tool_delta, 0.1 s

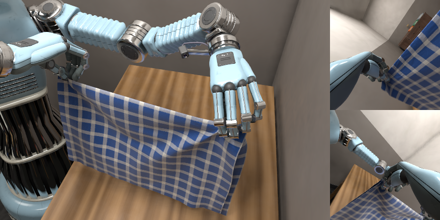R -210 408 562, 21 97 12, 51 -22 83, 0, tips 18 86 124, 24 101 127, 8 95 128, -11 90 122, -28 93 106. L 135 434 426, 24 90 -37, 12 35 93, 0, tips 16 -78 127, 25 -92 127, 8 -94 128, -11 -90 123, -28 -93 106. Camera 752, 1 67 74, 100 -2 0

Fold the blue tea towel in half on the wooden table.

R500500500t500516491i499493498m498490497r500500500l500500500 L500500500500500500501t501487496i499506498m499508497r500499500l500500500
